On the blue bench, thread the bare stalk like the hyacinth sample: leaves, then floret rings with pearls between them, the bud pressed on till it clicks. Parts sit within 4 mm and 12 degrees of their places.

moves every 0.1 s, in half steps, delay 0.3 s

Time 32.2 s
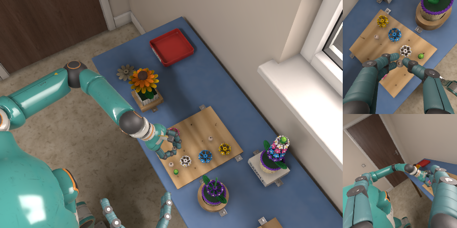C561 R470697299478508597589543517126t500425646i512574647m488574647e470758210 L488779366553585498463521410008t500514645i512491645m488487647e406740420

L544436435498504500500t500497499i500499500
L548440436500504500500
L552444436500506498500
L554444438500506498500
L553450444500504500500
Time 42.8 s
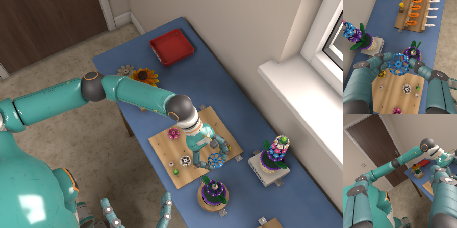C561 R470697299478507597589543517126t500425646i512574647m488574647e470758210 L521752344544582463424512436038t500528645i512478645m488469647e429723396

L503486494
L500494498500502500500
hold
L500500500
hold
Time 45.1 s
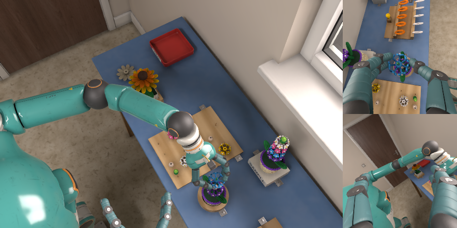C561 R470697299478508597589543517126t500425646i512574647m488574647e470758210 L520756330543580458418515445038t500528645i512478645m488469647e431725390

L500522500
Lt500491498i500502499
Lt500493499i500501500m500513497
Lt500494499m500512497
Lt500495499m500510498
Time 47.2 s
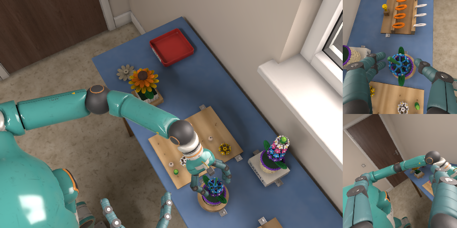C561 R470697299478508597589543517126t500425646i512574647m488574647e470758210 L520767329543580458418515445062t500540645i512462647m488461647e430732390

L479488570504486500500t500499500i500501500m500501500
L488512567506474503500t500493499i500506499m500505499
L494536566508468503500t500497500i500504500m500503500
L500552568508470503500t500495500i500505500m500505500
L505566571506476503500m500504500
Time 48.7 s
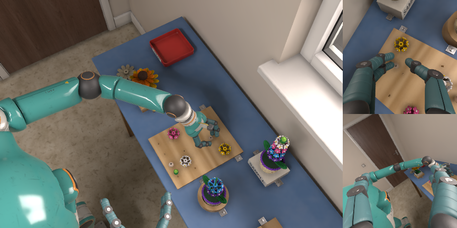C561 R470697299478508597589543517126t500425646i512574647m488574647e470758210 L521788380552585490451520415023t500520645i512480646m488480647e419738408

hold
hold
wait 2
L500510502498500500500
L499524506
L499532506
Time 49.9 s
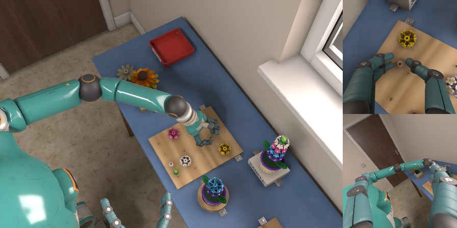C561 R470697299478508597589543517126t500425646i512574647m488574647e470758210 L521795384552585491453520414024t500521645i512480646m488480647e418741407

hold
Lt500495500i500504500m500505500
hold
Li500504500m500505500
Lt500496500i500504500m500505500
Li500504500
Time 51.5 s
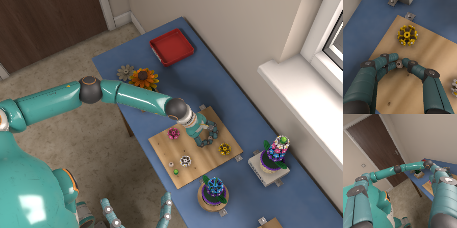C561 R470697299478507597589543517126t500425646i512574647m488574647e470758210 L521799384553585491453521414009t500513645i512489645m488485647e418743406

L501432472i500499500
L502420452m500504498
L500418439500498502500
L499418431
L497420427500498500500
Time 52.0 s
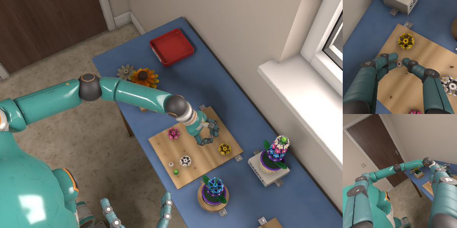C561 R470697299478507597589543517126t500425646i512574647m488574647e470758210 L522789381553585491453521414010t500514645i512488646m488486647e419739407

L497420427500496500500t500497499
L495422425
L494424423500498500500
L494426423500498500500
L493428427
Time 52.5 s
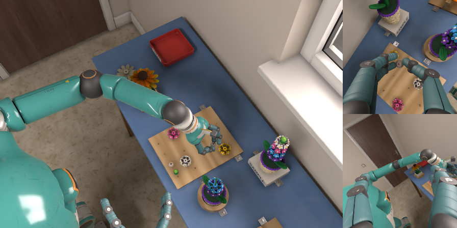C561 R470697299478508597589543517126t500425646i512574647m488574647e470758210 L521767363553585493455521413011t500514645i512487646m488485647e425728402

L491434428500498500500
L491446440
L493464459498498500500
L497480477
L499492490
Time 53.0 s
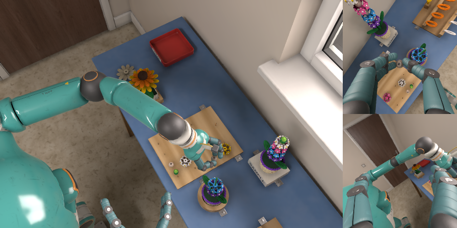C561 R470697299478507597589543517126t500425646i512574647m488574647e470758210 L519748343553585494456521413011t500514645i512487646m488485647e431715391

hold
hold
L500500500
hold
hold
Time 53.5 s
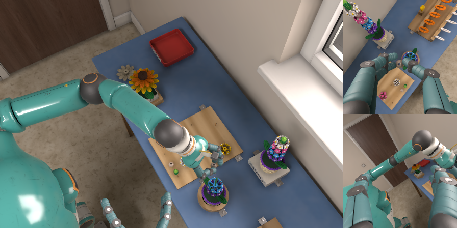C561 R470697299478508597589543517126t500425646i512574647m488574647e470758210 L519742337553585493457520412011t500514645i512487646m488485647e433712387

hold
L504504484502500500500
L508506469504500499500
L511506463e511504463
L508508469502500498500
L504512482
L503514494
L500514500
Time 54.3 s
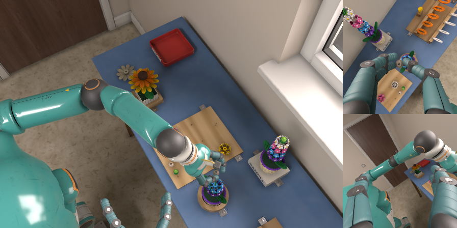C561 R470697299478507597589543517126t500425646i512574647m488574647e470758210 L520743331553584495457522412011t500514645i512487646m488485647e434712382

L500516500
L500524500
L500536500
L500548500
L500554500
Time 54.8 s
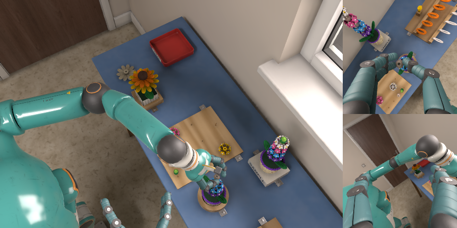C561 R470697299478508597589543517126t500425646i512574647m488574647e470758210 L521747330554584495457523412011t500514645i512487646m488485647e435714380

L500548500
L500536500
L500520500
hold
hold
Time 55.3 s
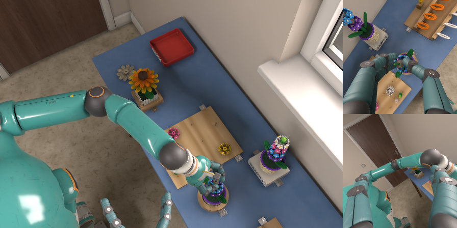C561 R470697299478508597589543517126t500425646i512574647m488574647e470758210 L521760330554584495457523412011t500514645i512487646m488485647e434720381

hold
Lt500498499m500502499
Lt500499500m500501500
Lt500502500i500498500m500499500
Lt500503500i500497500m500497500
Lt500504500i500495500m500496500
Lt500508500i500493501m500494500
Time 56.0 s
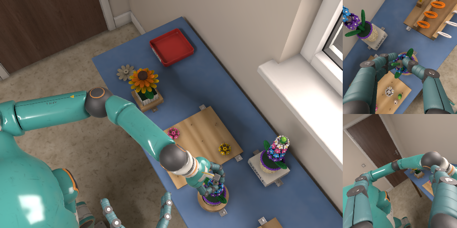C561 R470697299478508597589543517126t500425646i512574647m488574647e470758210 L521761330554584495457523412011t500514645i512487646m488485647e434722382

Li500494501m500495500
hold
Li500497500
hold
hold
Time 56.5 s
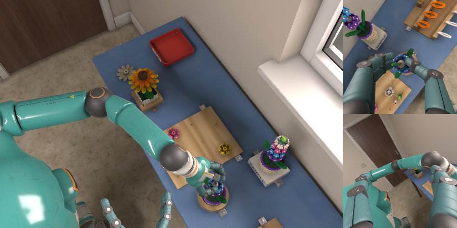C561 R470697299478508597589543517126t500425646i512574647m488574647e470758210 L521761330554584495457523412025t500522646i512480646m488479647e434722382

hold
L489492511t500508500i500492500m500492500
L475484521500498500500t500511500i500489500m500489500
L461484537500492500500
L453492551500486500500
L456514559498478498500
L460534564496470498500e473536553
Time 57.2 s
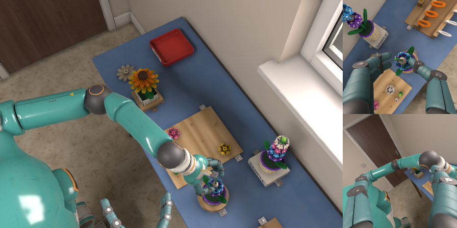C561 R470697299478507597589543517126t500425646i512574647m488574647e470758210 L518760332554584496458523412041t500530646i512472646m488472647e433721385

L461546572494466497500
L460550578494466497500
L462554582496470500500
L461556584498472500500
L463554586498474498500
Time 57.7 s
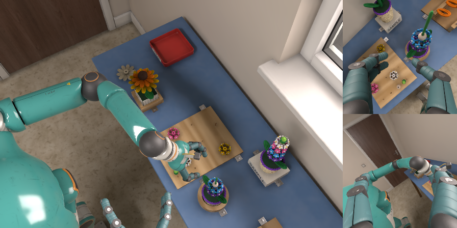C561 R470697299478507597589543517126t500425646i512574647m488574647e470758210 L507764348556583506479521405051t500535646i512467646m488467647e426727401

L463550586496476498500
L464548582496474500500
L464544578496470498500
L467540570496468498500
L472532563496470498500
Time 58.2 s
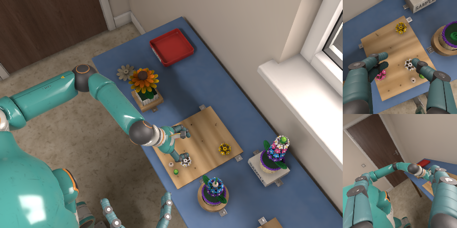C561 R470697299478507597589543517126t500425646i512574647m488574647e470758210 L496779371554582517504517402051t500535646i512467646m488467647e413737415

L480522548498476500500
L486514531498484500500
L494508513
L500504504500498500500
hold
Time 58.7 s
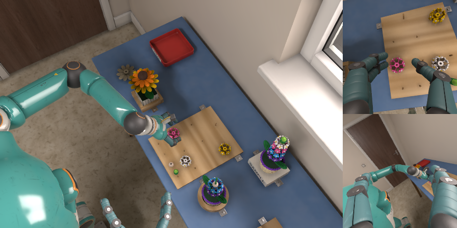C561 R470697299478508597589543517126t500425646i512574647m488574647e470758210 L487788389550582528530514406051t500535646i512467646m488467647e403742422

hold
hold
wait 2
L498512498
L498524498
L498532498
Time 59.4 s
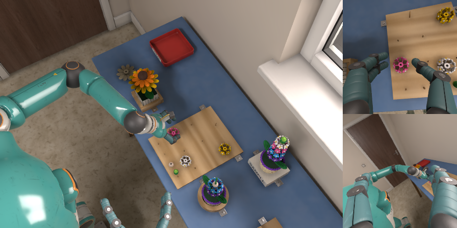C561 R470697299478508597589543517126t500425646i512574647m488574647e470758210 L487789391549582529534513407051t500535646i512467646m488467647e402743423

L500530500
L500530500
L500526500
L500514500
hold
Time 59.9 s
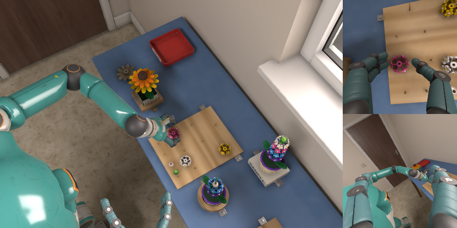C561 R470697299478508597589543517126t500425646i512574647m488574647e470758210 L486796390549582529534513407051t500535646i512467646m488467647e401746422

hold
Lt500492500i500508500m500509500
Lt500498500i500501500m500502500
Lt500495499i500503500m500504499
Lt500494498i500504499m500506498
Lt500491498i500506499m500508498
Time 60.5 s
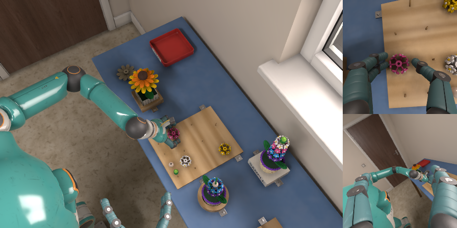C561 R470697299478508597589543517126t500425646i512574647m488574647e470758210 L486798390549582529534513407048t500533646i512468646m488468647e401748421

hold
Lt500491498i500506499m500511498
Lt500491498i500505499
Li500504499m500512498
Lt500491498i500503500m500513498
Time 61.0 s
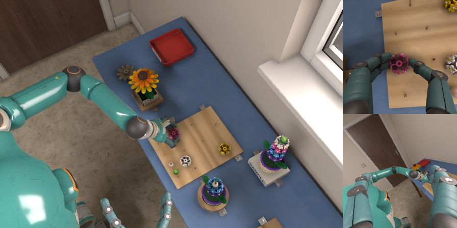C561 R470697299478508597589543517126t500425646i512574647m488574647e470758210 L486799390549582529533513407038t500527645i512475646m488470646e401748421

L500496500t500495499i500500501m500511498
L500490500
L500478500t500494499i500499500
L500464498t500496499i500498500m500509498
L507454489500508500500t500497499m500508498
